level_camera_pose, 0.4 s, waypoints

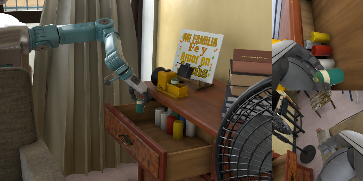R -526 257 1435, 90 35 26, 10 42 -90, 96, tips 15 -12 123, 21 106 124, 4 106 125. L 31 581 1684, 11 86 49, -90 -13 43, 26, tips 16 -26 124, 21 -66 125, 4 -66 126. Camera 721, 1 30 95, 100 -2 0
R369564609590535526510542410096t500500500i500500500m500500500 L508645671511586549410487543026t500500500i500500500m500500500

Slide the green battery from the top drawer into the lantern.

L516626662531586540437487577011t501483496i499511497m500507498
